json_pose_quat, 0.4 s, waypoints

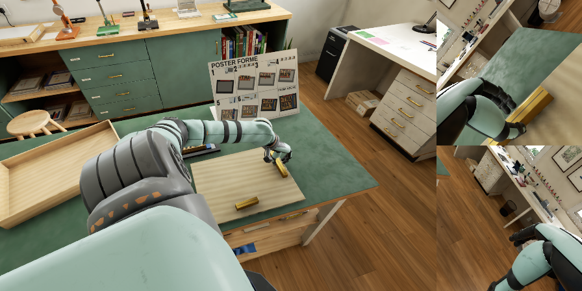R 414 -224 1061, 0 0 -100, 100 0 0, 81, tips 13 -10 103, 18 89 104, 3 90 105. L 479 406 835, 0 0 -100, -97 23 0, 25, tips 13 -21 105, 18 -58 105, 3 -58 105. Base. Head 61 46. Camera 50 72 1474, 30 61 -73, 88 -48 -3
{"right": {"position": [0.414, -0.224, 1.061], "rotation": [0.001, -0.707, -0.707, 0.001], "gripper": 0.081, "thumb": [0.013, -0.010, 0.103], "index": [0.018, 0.089, 0.104], "middle": [0.003, 0.090, 0.105]}, "left": {"position": [0.479, 0.406, 0.835], "rotation": [0.001, 0.622, -0.783, 0.001], "gripper": 0.025, "thumb": [0.013, -0.021, 0.105], "index": [0.018, -0.058, 0.105], "middle": [0.003, -0.058, 0.105]}, "base": [0.000, 0.000, 0.000], "head": [1.070, 0.806]}

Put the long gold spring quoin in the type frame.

{"right": {"rotation": [0.000, -0.707, -0.707, 0.000]}, "left": {"position": [0.478, 0.406, 0.830], "rotation": [0.000, 0.622, -0.783, 0.000], "gripper": 0.022, "thumb": [0.013, -0.024, 0.105], "index": [0.018, -0.056, 0.105], "middle": [0.003, -0.056, 0.105]}}
